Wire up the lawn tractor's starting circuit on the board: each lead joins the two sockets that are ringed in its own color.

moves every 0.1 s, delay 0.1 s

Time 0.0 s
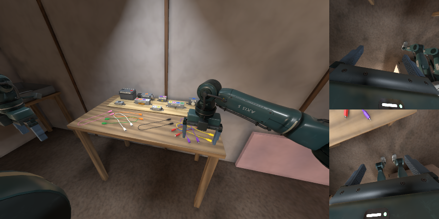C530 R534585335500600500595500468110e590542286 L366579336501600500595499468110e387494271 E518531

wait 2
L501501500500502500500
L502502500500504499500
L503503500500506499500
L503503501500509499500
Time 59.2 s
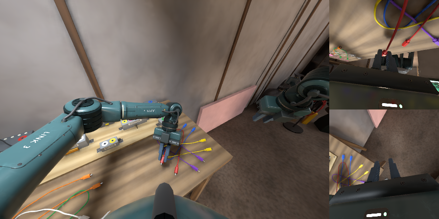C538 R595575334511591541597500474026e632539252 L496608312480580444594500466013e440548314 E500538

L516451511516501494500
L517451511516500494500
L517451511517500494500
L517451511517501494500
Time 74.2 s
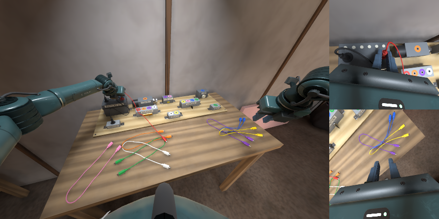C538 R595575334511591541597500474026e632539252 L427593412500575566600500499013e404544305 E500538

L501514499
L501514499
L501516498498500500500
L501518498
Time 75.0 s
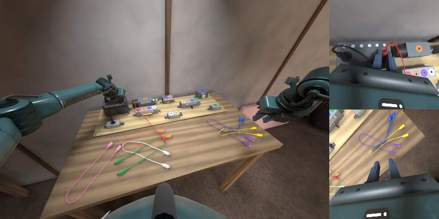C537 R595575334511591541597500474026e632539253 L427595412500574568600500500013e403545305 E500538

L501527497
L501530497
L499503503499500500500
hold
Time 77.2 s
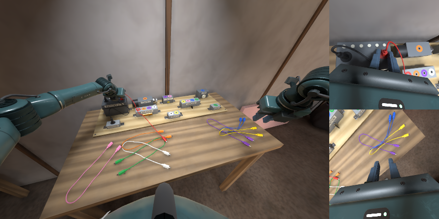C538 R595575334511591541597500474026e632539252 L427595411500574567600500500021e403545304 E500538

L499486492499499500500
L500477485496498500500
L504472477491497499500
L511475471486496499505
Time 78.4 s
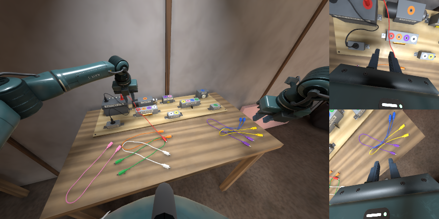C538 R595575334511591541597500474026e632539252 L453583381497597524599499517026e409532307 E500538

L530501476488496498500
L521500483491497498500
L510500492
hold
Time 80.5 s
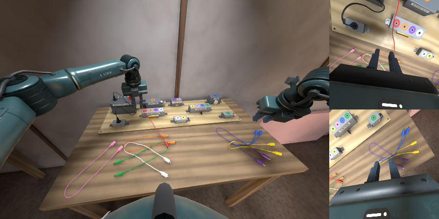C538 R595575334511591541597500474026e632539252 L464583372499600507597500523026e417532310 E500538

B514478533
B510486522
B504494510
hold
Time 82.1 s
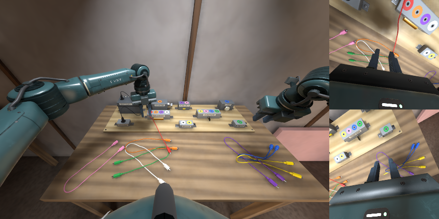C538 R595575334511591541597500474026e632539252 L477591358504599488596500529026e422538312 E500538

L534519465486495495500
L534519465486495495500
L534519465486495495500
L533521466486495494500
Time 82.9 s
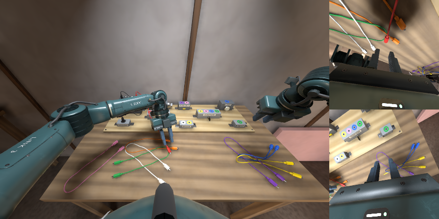C538 R595575334511591541597500474026e632539252 L504609330522585452591500541026e432556312 E500538

L502515495
L501509497
hold
L500501500
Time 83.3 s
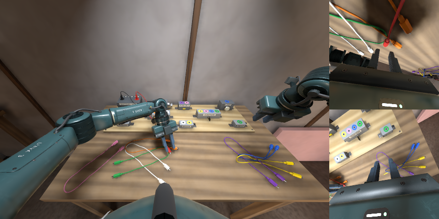C538 R595575334511591541597500474026e632539252 L506616327525582448590500543026e433561311 E500538

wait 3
L500500500
hold
hold
L500503499500500500497
L501506497500500500497
L501509497
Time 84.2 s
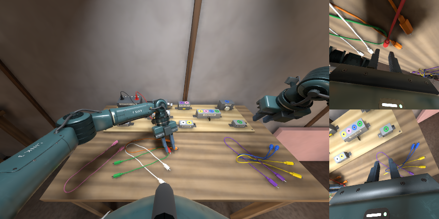C538 R595575334511591541597500474026e632539252 L506617327525582448590500543024e433561311 E500538

L500510498
L500510498
L500509499
L500507500
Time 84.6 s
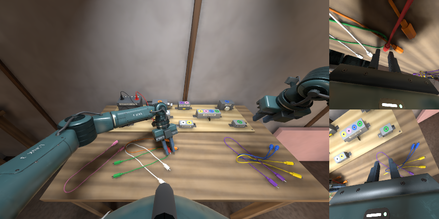C538 R595575334511591541597500474026e632539252 L506621326525582448590500543023e433563310 E500538

L500505500
L500503500
hold
hold
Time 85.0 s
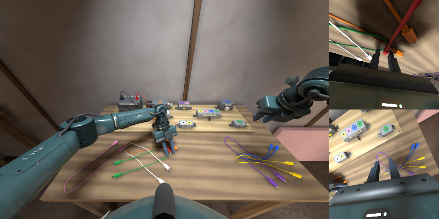C538 R595575334511591541597500474026e632539252 L506623326525582448590500543023e433564310 E500538

L500500500500500500477
hold
hold
hold
hold
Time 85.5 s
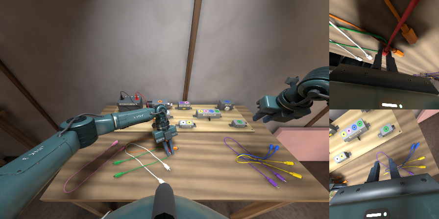C538 R595575334511591541597500474026e632539252 L506623326525582448590500543012e433564310 E500538

hold
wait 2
L500487500
L498477500
L486482498
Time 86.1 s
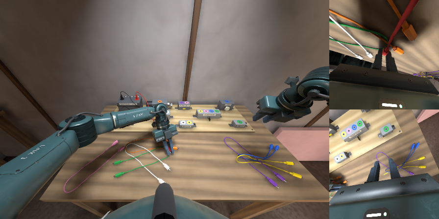C538 R595575334511591541597500474026e632539252 L506619326525582448590500543012e433563310 E500538

L475498495
L480515497
L492524498500500500514e498507498
L500518499
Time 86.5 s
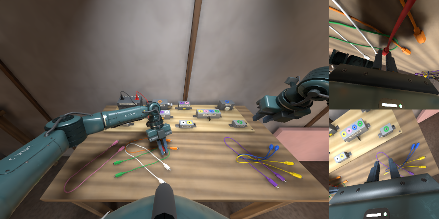C538 R595575334511591541597500474026e632539252 L499619325525582448590500543012e426562309 E500538

hold
L499503500
L497502499
L497496500
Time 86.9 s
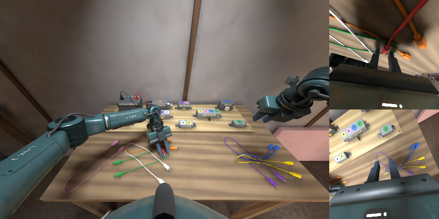C538 R595575334511591541597500474026e632539252 L499623325525582449590499543025e426563309 E500538

L497490502
L497487508
L496490512
L496494511
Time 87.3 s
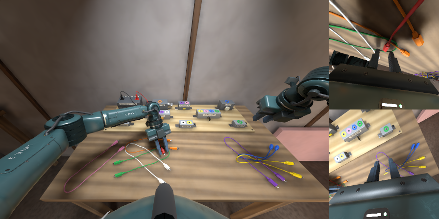C538 R595575334511591541597500474026e632539252 L497619327525582449590500543026e426562309 E500538

L496496508
L498498505
hold
L500500501
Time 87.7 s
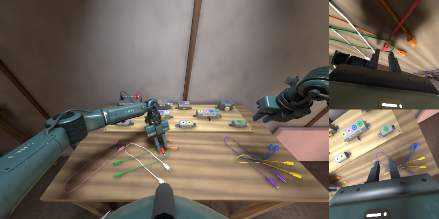C538 R595575334511591541597500474026e632539252 L496618330525582449590500543026e426560310 E500538

hold
hold
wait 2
L500488499499501500500
L500476501497501499500
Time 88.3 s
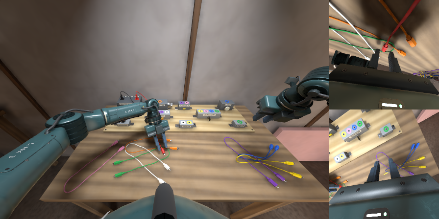C538 R595575334511591541597500474026e632539252 L496617330525582448590500543026e427560310 E500538

L498474507493502497500
L496482511490502496500
L498500505490502496500
L502516495493502497500
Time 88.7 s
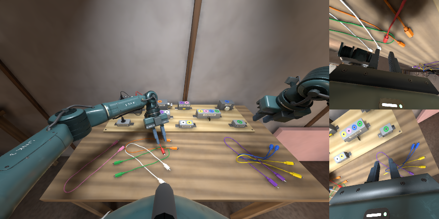C538 R595575334511591541597500474026e632539252 L495608333527575439591500541026e429558311 E500538

L503520492496502498500
L502515494498501499500
L501509497
L500505499
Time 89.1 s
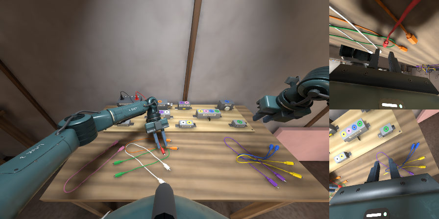C538 R595575334511591541597500474026e632539252 L496615330527570434592500538026e433562310 E500538

hold
L500500500
hold
L500500500
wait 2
L501503499
L501506497
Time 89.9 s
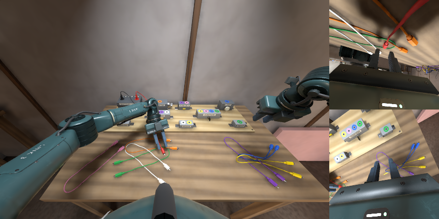C538 R595575334511591541597500474026e632539252 L496616330527571435592500539026e433563310 E500538

L501508496
L501509497
L501510499
L500510500
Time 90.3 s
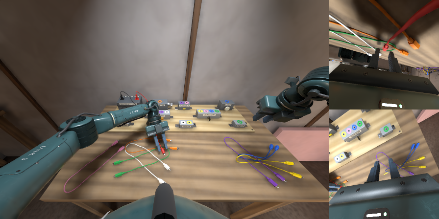C538 R595575334511591541597500474026e632539252 L497619329527570434592500539026e434565310 E500538

L500508500
L500505500
hold
L500501500
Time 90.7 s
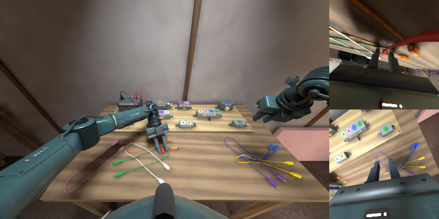C538 R595575334511591541597500474026e632539252 L497622329527570434592500539026e435566309 E500538

L500501500500500500474
hold
hold
hold
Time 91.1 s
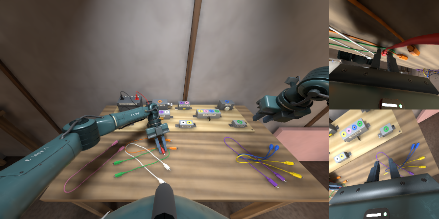C538 R595575334511591541597500474026e632539252 L497623329527570434592500539015e435566309 E500538

hold
hold
L499490502502501501500
L498479506505502502500
L496474509509504503500
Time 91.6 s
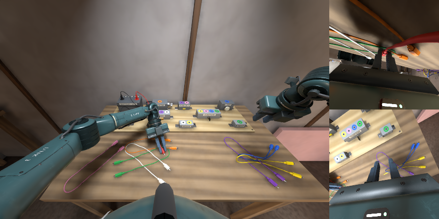C538 R595575334511591541597500474026e632539252 L497621329527571435592500538013e434565309 E500538

L495475511513506505500
L494477516515507505500
L493479520516508505500
L492483524516508505500
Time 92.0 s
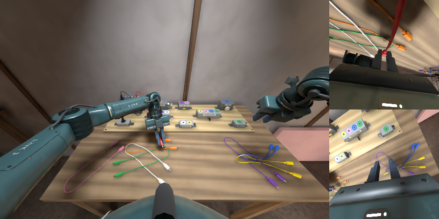C538 R595575334511591541597500474026e632539252 L495611334517583447595500531013e431556312 E500538

L492487527517508505500
L492489528517508504500
L492489529517508503500
L492489530517507503500
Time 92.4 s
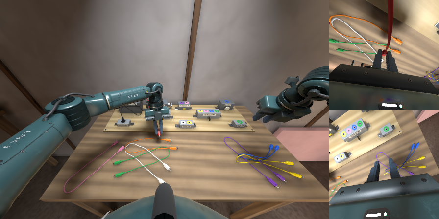C538 R595575334511591541597500474026e632539252 L491605345506594468598500519013e432548313 E500538

L492489530517507502500
L493489530517508502500
L493489530517508502500
L493488530517507501500
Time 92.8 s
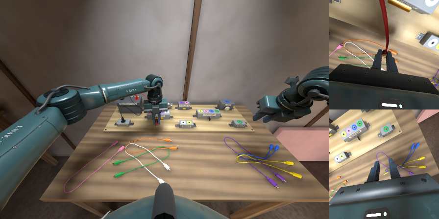C538 R595575334511591541597500474026e632539252 L488600357501600491600500508013e431542313 E500538

L493488529517507500500
L493487530517508500500
L494487529517508500500
L494487530517507499500
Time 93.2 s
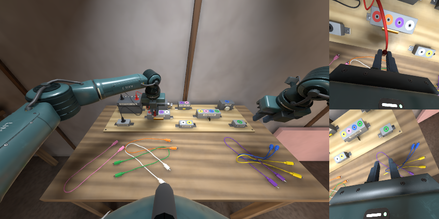C538 R595575334511591541597500474026e632539252 L485595370500599516600500497013e428538313 E500538

L494488529517507498500
L492493529517507498500
L490500527517508498500
L489510521517508497500
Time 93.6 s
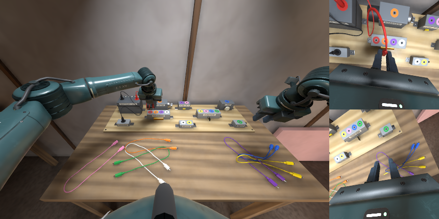C538 R595575334511591541597500474026e632539252 L482590383505591540599500487013e423537312 E500538

L489517514516507496500
L492518508514506497500
L494515505511505497500
L495513502507503498500e489507495
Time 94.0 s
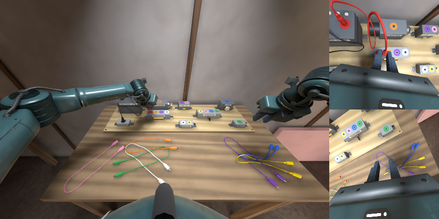C538 R595575334511591541597500474026e632539252 L478596390514579559597500477013e414542309 E500538

L495511501503502499500
L496508501
L498505501
hold
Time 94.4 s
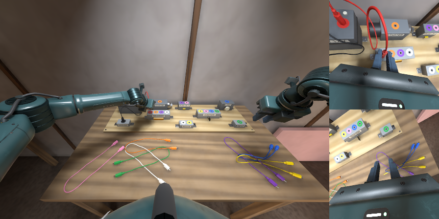C538 R595575334511591541597500474026e632539252 L476600391518575564596500473013e411545308 E500538

hold
L500500500
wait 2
L500501500
L499503501
L499505502
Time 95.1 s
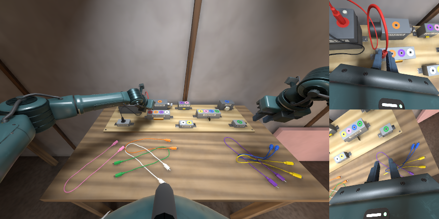C538 R595575334511591541597500474026e632539252 L476601391518575564596500473013e411545308 E500538

L499506502499500500500
L499506502
L499505501
L500505500
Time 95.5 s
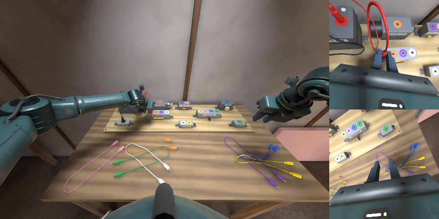C538 R595575334511591541597500474026e632539252 L475603392518576563596500473013e412546308 E500538

L500504500
L500505500
L500505500
L500507499
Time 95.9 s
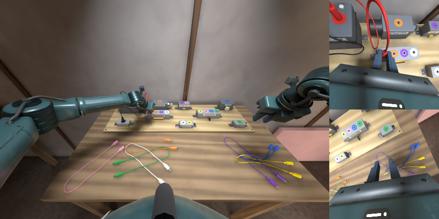C538 R595575334511591541597500474026e632539252 L475605392518576563596500473013e412547308 E500538

L500509499
L499510499
L499512499
L499514499
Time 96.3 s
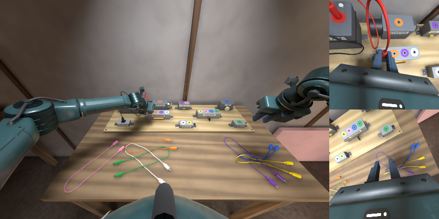C538 R595575334511591541597500474026e632539252 L476606392518575564596500473013e412548308 E500538

L499516498
L499518498
L499520498
L499520498
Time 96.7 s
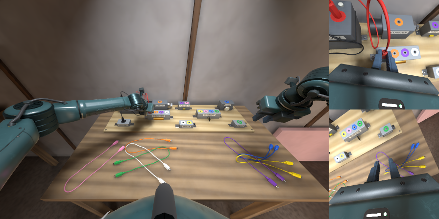C537 R595575334511591541597500474026e632539252 L475607392518574565596500473013e411549308 E500538

L499520498
L499523497
L499525497
L500502502499500500500
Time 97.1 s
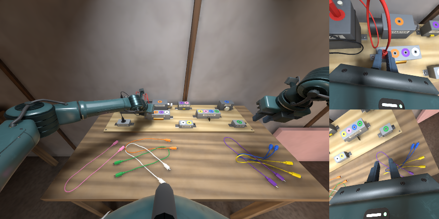C537 R595575334511591541597500474026e632539253 L475607393518573566596500473013e411550308 E500538

hold
hold
hold
hold
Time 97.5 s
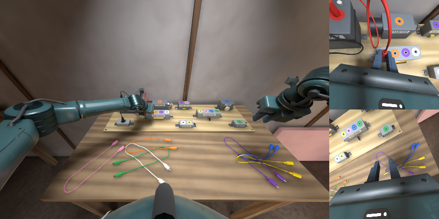C538 R595575334511591541597500474026e632539252 L475607392518573565596500473013e411549308 E500538

hold
L500500502
L500498502
hold
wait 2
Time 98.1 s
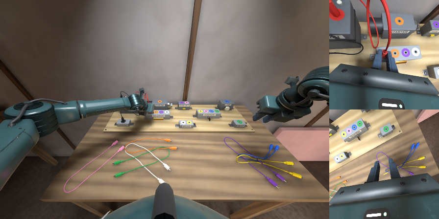C538 R595575334511591541597500474026e632539252 L475607392518574565596500473013e411549307 E500538

hold
L500500500500500500500
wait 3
L500500500500500500510
L500500500500500500508
hold
hold
L499496498500499500500
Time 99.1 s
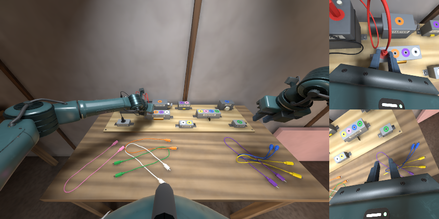C538 R595575334511591541597500474026e632539252 L475607392518574565596500473021e411549307 E500538

L497487493500498500500
L496480488498495500500
L495478485494489501500
L497480484491485502505
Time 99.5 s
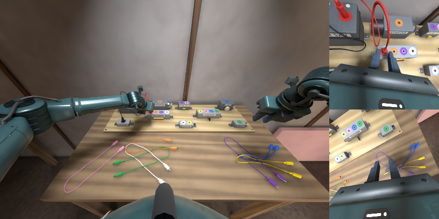C538 R595575334511591541597500474026e632539252 L474603389516575565597500477021e409546307 E500538

L504483482490484501500
L511487482490483500500
L518491484490483500500
L522496486490484500500
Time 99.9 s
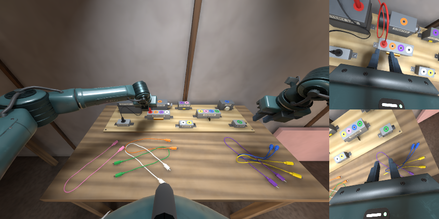C538 R595575334511591541597500474026e632539252 L477595380499584554600499503026e414541309 E500538

L524498488490484499500
L524499488491483498500
L524500487491484498500
L525500487491484497500
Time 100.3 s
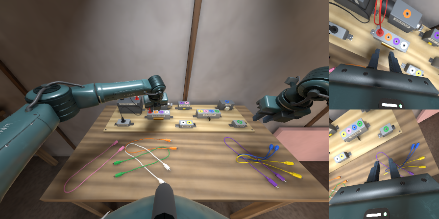C538 R595575334511591541597500474026e632539252 L487594375489591541596499527026e427539313 E500538

L525500488491484496500
L525499488491483496500
L525499487491483495500
L526499487492484495500
